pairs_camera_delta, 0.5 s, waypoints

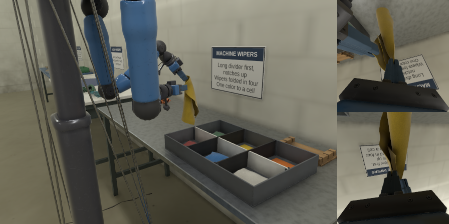R 85 -130 1296, 69 -19 70, -72 -5 69, 2. L 88 -186 1329, 60 58 54, -18 -56 81, 2. Base. Camera 512, -5 -96 -29

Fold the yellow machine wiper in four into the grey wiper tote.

R: position x=+0 y=+0 z=+0 grip=-2 | L: position x=-1 y=+1 z=-1 rotation rx=+0.0 ry=+0.0 rz=-0.1 grip=+28 | base forward=+0 left=+0 turn_left=+0.0
